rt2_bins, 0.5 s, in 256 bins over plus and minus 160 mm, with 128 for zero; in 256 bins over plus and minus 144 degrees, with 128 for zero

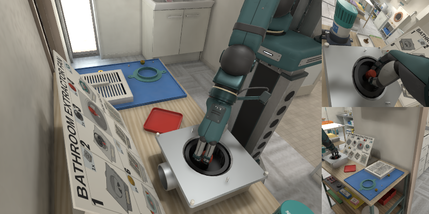R 566 319 81, 1 3 -100, 87 49 2, 20, tips 12 28 124, 22 64 125, 4 62 124. Base. Camera 837 544 496, -38 -67 -64, -89 45 5

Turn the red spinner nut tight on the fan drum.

0 128 125 128 151 146 96 240 129 128 128 128 128 128 128 128 128 128 128 128
